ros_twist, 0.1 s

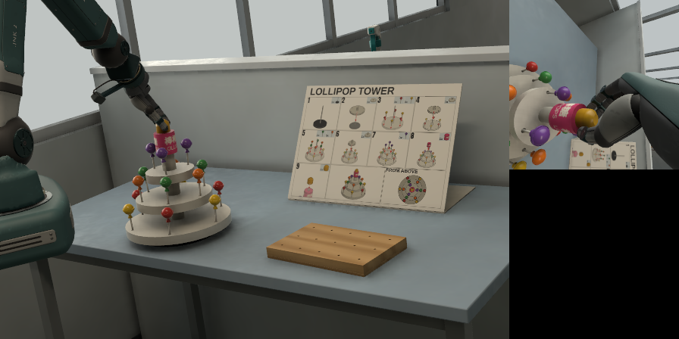R 428 372 266, 47 -11 -87, 16 99 -4, 27, tips 15 24 124, 21 67 125, 4 64 126. Base. Camera 30 -1349 598, 32 91 -26, 92 -36 -13

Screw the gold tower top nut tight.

twist: {linear: {x: 0.000, y: 0.000, z: 0.000}, angular: {x: 0.00, y: 0.00, z: 0.00}}
gripper: {position: 0.009}
thumb: {thumb_x: 0.004, thumb_y: 0.010, thumb_z: -0.006}
index: {index_x: 0.000, index_y: 0.000, index_z: 0.000}
middle: {middle_x: 0.000, middle_y: 0.000, middle_z: 0.000}
cmd_vel: {linear: {x: 0.000, y: 0.000}, angular: {z: 0.00}}
